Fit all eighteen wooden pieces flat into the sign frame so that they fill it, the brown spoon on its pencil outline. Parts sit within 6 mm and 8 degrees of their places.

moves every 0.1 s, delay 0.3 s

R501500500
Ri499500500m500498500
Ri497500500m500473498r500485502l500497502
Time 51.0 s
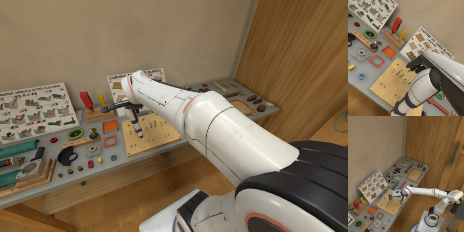C541 R452616371500600500453500588136t521485675i530648677m506649678r482650673l460647646e530535260

Ri494500500m501437479r501441491l502469509
R500499500i493500499m502424446r502417458l509424494
Rm503448440r503433425l510416454
Rm502480459r502471437l506449436
Rm501496485l501488453
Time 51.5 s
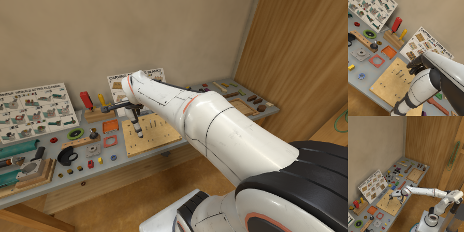C541 R452616371500600500453500588117t521484675i525648677m506597664r483604669l462624654e530535260

Rm500499491r501500493l500501482
Rr501500497l500502494
Rr500501498l501501496 B500498500
B501492499
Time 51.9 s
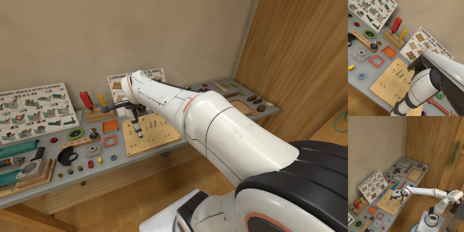C541 R452615371500600500453500588097t521484675i522643678m509562611r485556596l469554590e530535260

Rl501500498 B503484498
B505475497
B506467496
B507461494
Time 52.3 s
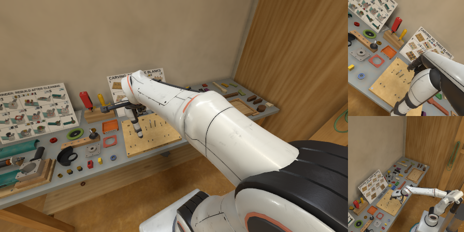C541 R452615371500600500453500588097t521484675i522643678m509562606r486557594l470556585e532535261

B508454493
B509448493
B510442493
B511438492
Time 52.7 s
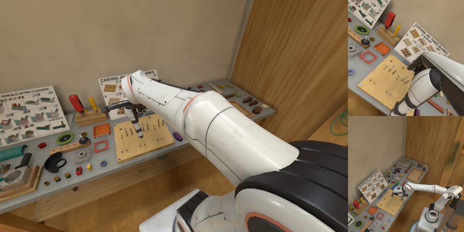C541 R452616371500600500453500588097t521484675i522643678m509562606r486557594l470556585e533535262

B511435491
B511433491
B512430491
B512429490
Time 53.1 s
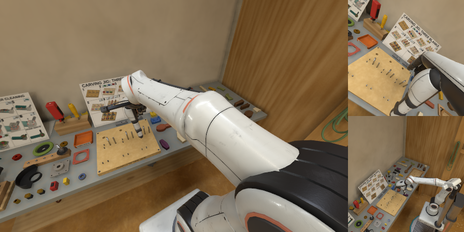C541 R452616371500600500453500588097t521484675i522643678m509562606r486557594l470556585e533535262

B512431490
B512432491
B512433492
B511436492
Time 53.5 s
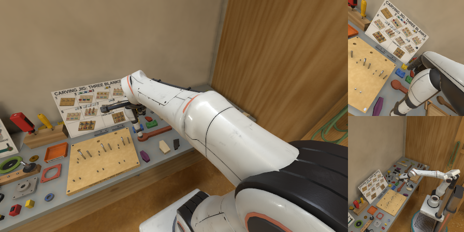C541 R452616371500600500453500588097t521484675i522643678m509562606r486557594l470556585e533535262

B510441492
B509446492
B508451493
B508457494
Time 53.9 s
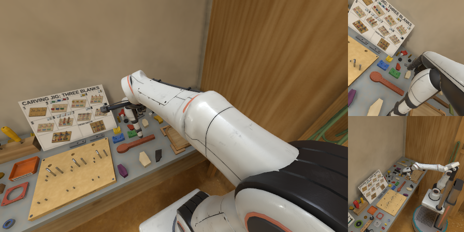C541 R452616371500600500453500588097t521484675i522643678m509562606r486557594l470556585e532535262

B506465496
B505473497
B503480497
B502488498
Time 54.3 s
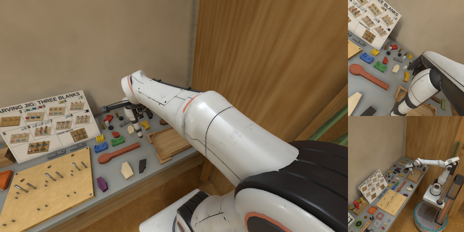C541 R452616371499600500453500588097t521484675i522643678m509562606r486557594l470556585e531535261

hold
hold
hold
hold
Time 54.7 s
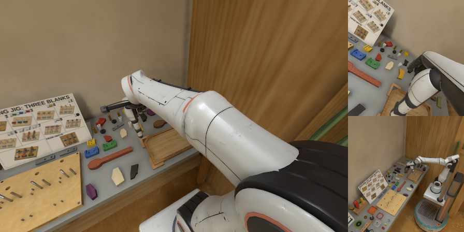C541 R452616371499600500453500588097t521484675i522643678m509562606r486557594l470556585e530535260

hold
R515500503498503499500t500504501i500498500
R532502506497507498500t500509501i500492500
R548502509495511498500t500513501i500492499
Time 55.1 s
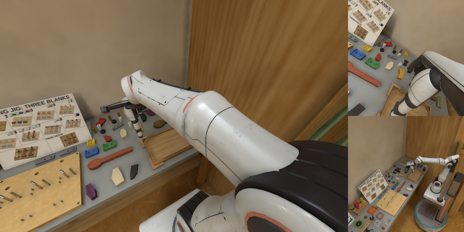C541 R452616371500600500453500588097t521484675i522643678m509562606r486557594l470556585e530535260

R558503511494513498500t500513500i500493498
R561503512494514497500t500512500i500492499
R563504512493515496500t500512500i500488500
R563504512493514496500t500513500i500486500
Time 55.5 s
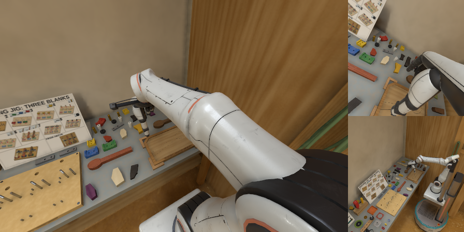C541 R467616373501600494463506593080t522496677i522633678m509562606r486557594l470556585e528536256

R563504512493514497500t500512500i500486500
R562504511493514497500t500511500i500487500
R559504511493513497500t500510500i500495500
R546503509495510498500t500508500i500496500
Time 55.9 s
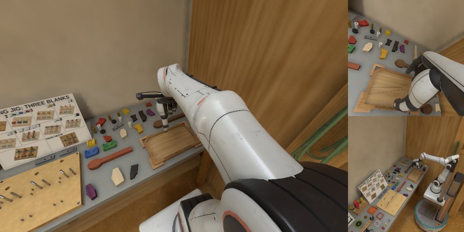C541 R494618378501599484484516597056t522512677i522618678m509562606r486557594l470556585e523535257

R531502506496507498500t500503500i500494500m500500499r500500499l500500499
R516501502t500499500i500499500m500500499r500499500l501500500
Rt500502500i500498500r500499500l501500500
Rt500502500i500501500m500500501r500500501
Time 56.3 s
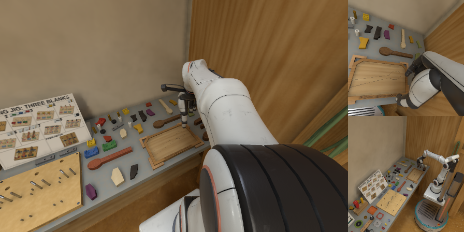C541 R515620381498597475501525597040t522524677i522609678m509562606r486557594l470556585e519534263

hold
R502499501t499497500i499504500
R512499504503497500500t499493500i499507500
R524499508505494500500t500494500
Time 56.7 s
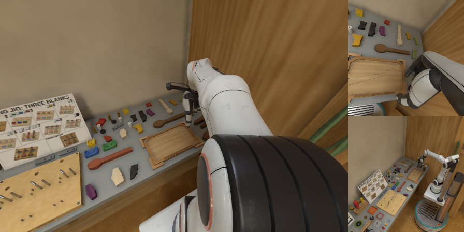C541 R518620381499597474503526597037t522525677i522606678m509562605r486557594l470556585e519534264

R539500513508491500500
R549501517510489500500
R552506516511489501500
R549513515510490501500
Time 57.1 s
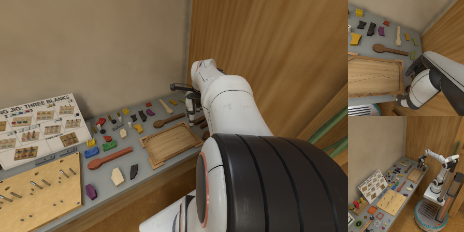C541 R525620384501598479496521598046t521520677i521613678m509562606r486557594l470556585e518534265

R541529513509491501500
R533544511507493501500
R522554507505496500500
R512553503504498500500
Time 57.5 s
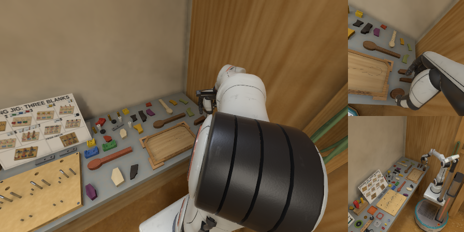C541 R546624392501600494480507598047t521519677i521613678m509562606r486557594l470556585e519533274

R505543500
R502529499
R499514499
hold
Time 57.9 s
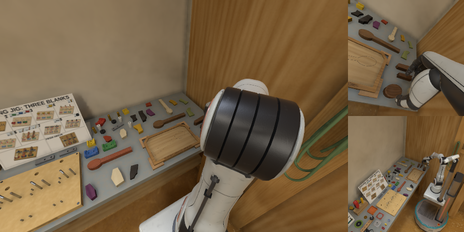C541 R555646395500600499474501596047t521519677i521613678m509562606r486557594l470556585e525534285

hold
hold
hold
R500500500
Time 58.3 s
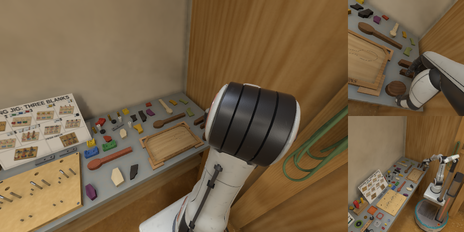C541 R555651395501600500474500597047t521519677i521613678m509562606r486557594l470556585e526534287

R499506499500498500500
R499516496500495500500
R499523496500495500500
R499524497500497500500
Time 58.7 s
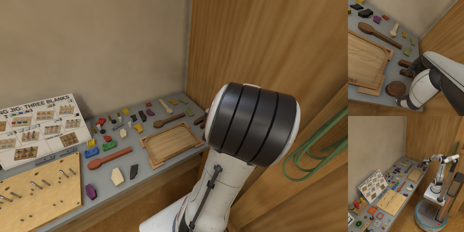C541 R555652395501600500473500596047t521519677i521613678m509562606r486557594l470556585e526534287

R499519499
R500512499
R500506500
hold
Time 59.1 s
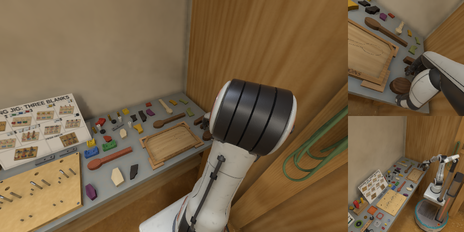C541 R555662394501600500468500595047t521519677i521613678m509562606r486557594l470556585e529535293

R499500499
Rt500505500i500497500
Rt500508500i500495500
hold
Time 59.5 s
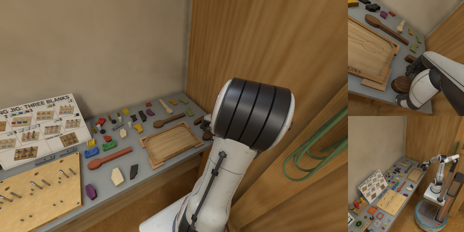C541 R555663394501600500468500595047t521519677i521613678m509562606r486557594l470556585e530535294

Rt500505500i500495500
Rt500504500i500495500
Rt500504500
Rt500504500i500496500
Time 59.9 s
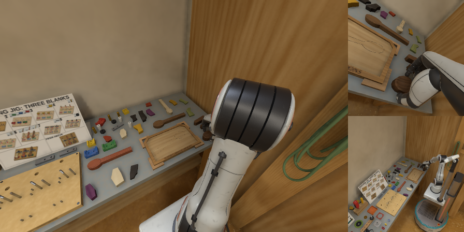C541 R555663394501600500468500595037t521527677i521608678m509562606r486557594l470556585e530535294

Rt500505500i500496500
Rt500499500i500496500
Rt500503499m500500499r500500499l500500499
Rt501508499i501493499m500500496r500500496l500500497
Rt501513498i501490498m500499495r500500496l501500496
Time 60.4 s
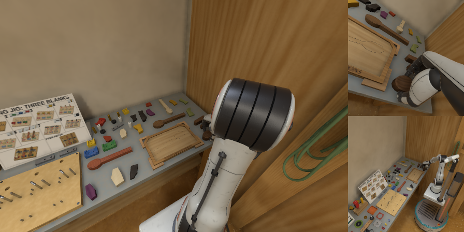C541 R555663394501600500468500595031t521530677i521604678m509561605r486557594l470556584e530535294

Rt501511498m500500495r500500496l501501496
Rt501512498i501489498m500500495r500500496l501501496
Rm500500496r500500496
Rm500500496r500501496l500501497
Rm500500496r500501496l500501497
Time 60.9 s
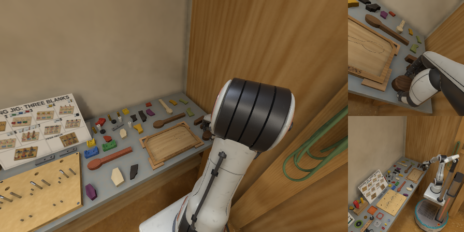C541 R555664394501600500468500595029t522532677i522603678m509561599r486557588l470557579e530535294

Rm500500496r500501496l500501497
Rm500500496r499501496l500501497
hold
Rm500502498r499502498l500501498
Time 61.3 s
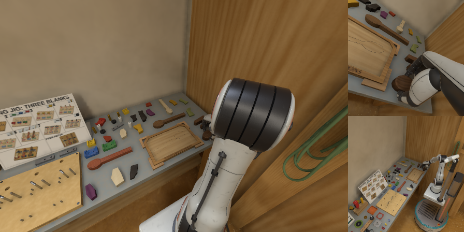C541 R555664394501600500468500595029t522532677i522603678m509561593r486557583l470558575e530535294

hold
Rm500502498r500502499
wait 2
R500490499
R499482499500501500500
R497476500500506500500
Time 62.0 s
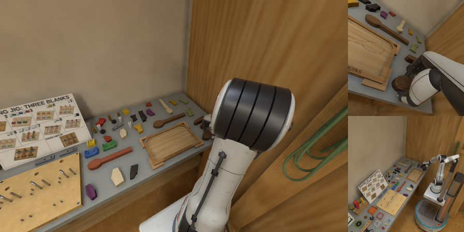C541 R555664394501600500468500595030t522532677i522603678m509564589r486560580l469559573e530535294

R494476500500511500500t500511498r500502499
R491482500499516500500
R489490500499520500500
R489495500500520500500
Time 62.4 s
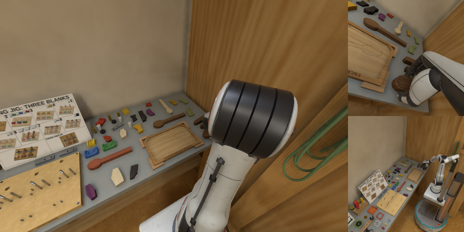C541 R554656394501600500474500597030t522532677i522603678m509564589r486560580l469559572e525534287

R491497500500517499500
R492498500500515499500
R493499501500513500500
R494499500500512500500
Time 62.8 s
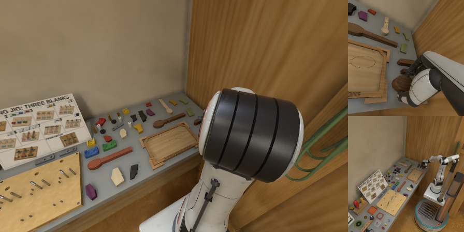C541 R550652394500600500502500600030t521532677i522603678m509564589r486561579l469559572e521533279

R494500500500511499500
R494499500500510499500
R494499500500510500500
R494499500500512500500
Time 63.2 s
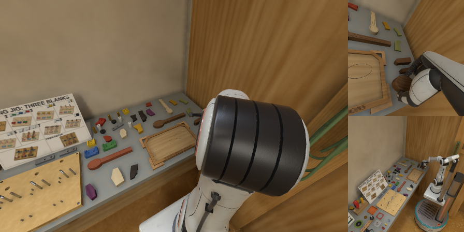C541 R547652394500600499522501598030t521532677i522603678m509564589r486562579l469559572e520533277

R494499500500513500500
R493499500500514500500
R492500501500516499500
R490500501500520499500
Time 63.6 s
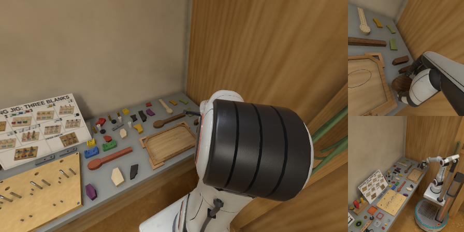C541 R544652394500600500537500593030t521532677i522603678m509564589r486562579l469559572e519533276

R488499501500525499500
R485499501500530500500
R483500502500534500500
R482500502499536500500
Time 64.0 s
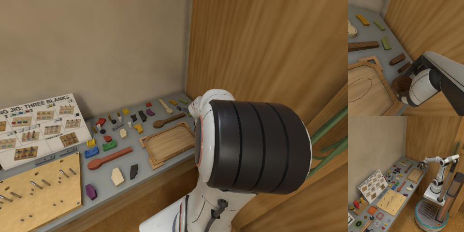C541 R541652394500600500561500579030t521532677i522603678m509564589r486562579l469559572e519533278

R480501501498537500500
R480501500498537500500
R480501500498537500500
R480501501498538501500
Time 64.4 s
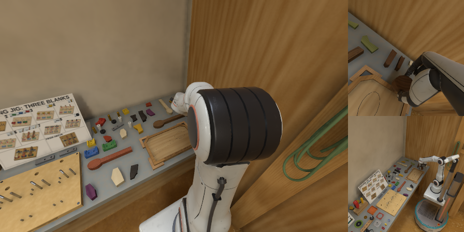C541 R533651395500600501592500539030t521532677i522603678m509564589r486562579l469559572e517534292

R480502501498537501500
R481502500499537501500
R481501500499537501500
R480501500499537502500
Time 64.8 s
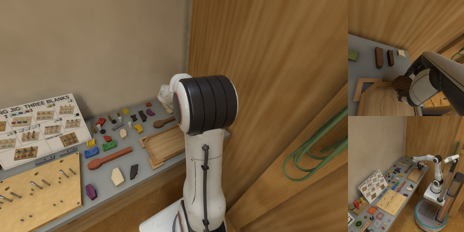C541 R525651396501600501599499484030t521532677i522603678m509564589r486562579l469559572e511540309

R480502500499537502500
R481506499499536502500
R483512500499534502500
R487514500499526503500
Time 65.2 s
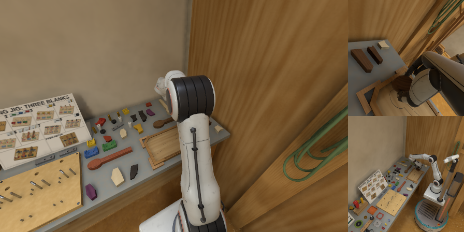C541 R517651396501600501575499434030t521532677i522603678m509564589r486562579l469559572e508548323

R493511499499513503500
R498506498500504502500
hold
Rt502511498
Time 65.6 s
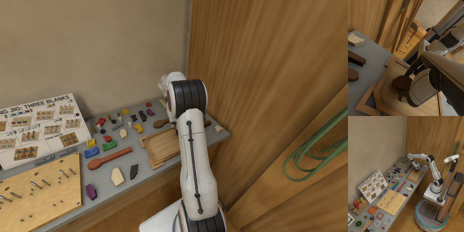C541 R511656397501600499540499408030t521532677i522603678m509564589r486562579l469559572e509554331

hold
R500500499500500501500
hold
R500499499
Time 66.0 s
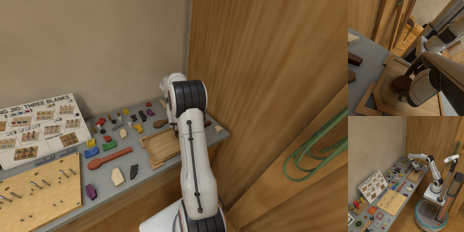C541 R511657397500600500538499408030t522532677i522603678m509564589r486562579l469559572e509554331

R500499499
R500501499
R500502498
R500502498
R500501498
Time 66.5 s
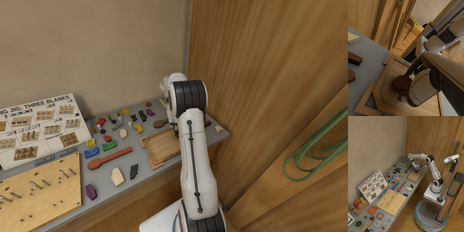C541 R510658397500600499538500408030t522532677i522603678m509564589r486562579l469559572e509554332

R500502499
R500504499
R500505499
R500503499t500506499i501494499
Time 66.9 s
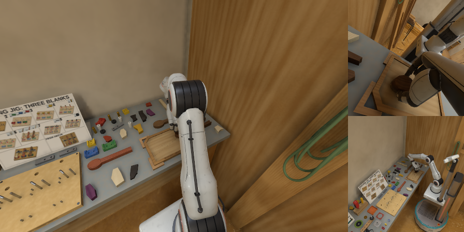C541 R510659396500600499538500408030t522532677i522603678m509564589r486562579l469559572e509554332

R500501499t500501500i500499500
Rt500499500i500501500
Rt500498500i500501500
Rt500498500i500502500
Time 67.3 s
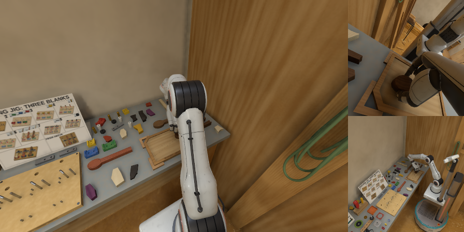C541 R510661396500600500538500408031t522532677i522604678m509564589r486562579l469559572e509555332

Rt500498500i500502500
Rt500498500
Rt500497500m500499506r500498505l501498504
Ri500499500m500499508l500498504
Rm500499508r500497509l501497508
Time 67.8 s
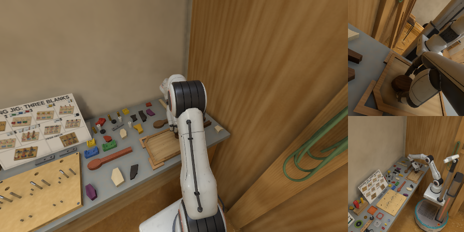C541 R510661396500600499538500408035t522529677i521607678m509564589r486562579l469559572e509555332

Rm500500508r499499506
Rt499499500m500499508r499500505l500500504
Ri500501500r500500503l500500503
R500495499m500500503r500500503
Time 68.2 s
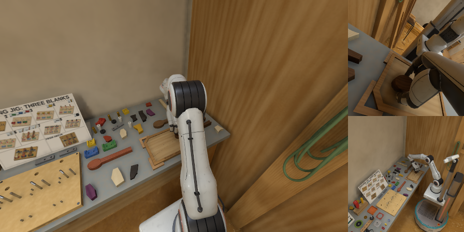C541 R510661396499600499538500408036t522527677i521606678m509562599r486558588l470556580e509555332

R500488499l501500502
R503481500m500500501r500499502
R509478503501499499500l501500501
R522480510501496498500t500506500i500495500
